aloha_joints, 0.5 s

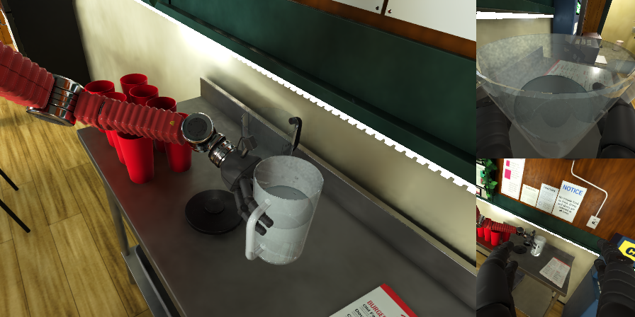R joints 35 21 3 116 101 -83 39, 456 -107 518, 13 99 -7, 92 -10 37, 126, tips 18 -74 147, 18 74 147, -18 74 147, -18 -74 147. L joints -23 38 26 94 -84 29 -148, 465 565 142, 93 -11 -35, -12 -99 0, 120, tips 18 66 148, 18 -70 146, -18 -67 146, -18 64 147. Torso joints 617. Camera 630 83 638, -39 69 -60, 86 51 3
[-0.397, 0.663, 0.455, 1.634, -1.465, 0.514, -2.589, 0.95, 0.018, 0.066, 0.148, 0.018, -0.070, 0.146, -0.018, -0.067, 0.146, -0.018, 0.064, 0.147, 0.603, 0.358, 0.048, 2.022, 1.765, -1.452, 0.676, 1.00, 0.018, -0.074, 0.147, 0.018, 0.074, 0.147, -0.018, 0.074, 0.147, -0.018, -0.074, 0.147, 0.617]

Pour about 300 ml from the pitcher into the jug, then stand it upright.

[-0.428, 0.688, 0.473, 1.679, -1.484, 0.503, -2.528, 0.83, 0.018, 0.030, 0.151, 0.018, -0.029, 0.151, -0.018, -0.009, 0.142, -0.018, 0.008, 0.143, 0.599, 0.360, 0.051, 2.024, 1.767, -1.453, 0.675, 1.00, 0.018, -0.074, 0.147, 0.018, 0.074, 0.147, -0.018, 0.074, 0.147, -0.018, -0.074, 0.147, 0.617]
